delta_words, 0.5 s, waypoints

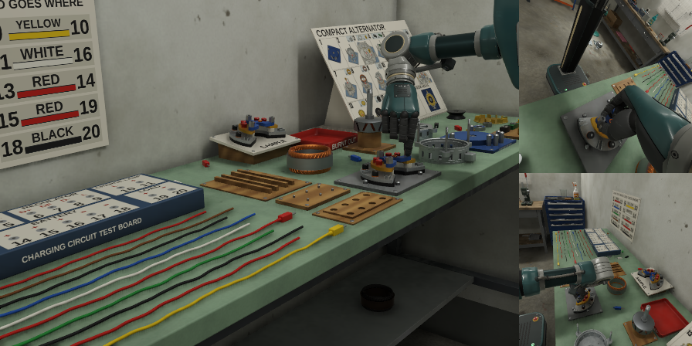R 305 311 1288, 1 100 -1, -18 -1 -98, 1, tips 15 34 124, 16 58 126, 6 44 72, -10 40 64, -21 39 57. Base. Camera 368, -1 27 96, 100 4 0

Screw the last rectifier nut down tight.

R right 0 tipaway 1 cw 55 close 1t501511497i502488496m500500495r500500495l500501496 B500500500
